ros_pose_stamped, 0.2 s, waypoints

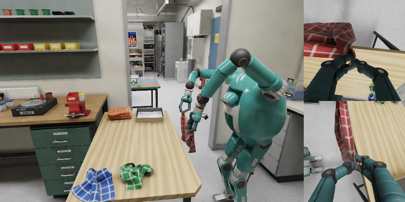R 444 -136 135, 33 47 -82, 94 -21 27, 0, tips 0 -1 141, 12 6 145, -12 3 144. L 479 147 119, 27 -5 -96, -2 100 -6, 0, tips 0 3 141, 12 -8 145, -12 -4 145. Base. Camera 820 1114 668, -9 -94 -32, -99 10 -2
right_pose: {position: {x: 0.4439, y: -0.1365, z: 0.1353}, orientation: {x: -0.719, y: -0.626, z: -0.294, w: 0.071}}
right_gripper: {position: 0.0000}
right_thumb: {thumb_x: 0.0000, thumb_y: -0.0011, thumb_z: 0.1407}
right_index: {index_x: 0.0115, index_y: 0.0058, index_z: 0.1454}
right_middle: {middle_x: -0.0115, middle_y: 0.0030, middle_z: 0.1439}
left_pose: {position: {x: 0.4790, y: 0.1473, z: 0.1189}, orientation: {x: -0.013, y: 0.990, z: -0.029, w: 0.134}}
left_gripper: {position: 0.0000}
left_thumb: {thumb_x: 0.0000, thumb_y: 0.0031, thumb_z: 0.1412}
left_index: {index_x: 0.0115, index_y: -0.0076, index_z: 0.1451}
left_middle: {middle_x: -0.0115, middle_y: -0.0039, middle_z: 0.1446}
base: {forward: 0.0000, left: 0.0000, turn_left: 0.000}

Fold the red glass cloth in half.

right_pose: {position: {x: 0.4499, y: -0.1384, z: 0.1145}, orientation: {x: -0.719, y: -0.626, z: -0.295, w: 0.071}}
right_thumb: {thumb_x: 0.0000, thumb_y: 0.0187, thumb_z: 0.1276}
right_index: {index_x: 0.0115, index_y: -0.0146, index_z: 0.1340}
right_middle: {middle_x: -0.0115, middle_y: -0.0148, middle_z: 0.1344}
left_pose: {position: {x: 0.4840, y: 0.1491, z: 0.0960}, orientation: {x: -0.013, y: 0.990, z: -0.027, w: 0.135}}
left_thumb: {thumb_x: 0.0000, thumb_y: -0.0172, thumb_z: 0.1282}
left_index: {index_x: 0.0115, index_y: 0.0141, index_z: 0.1337}
left_middle: {middle_x: -0.0115, middle_y: 0.0140, middle_z: 0.1342}
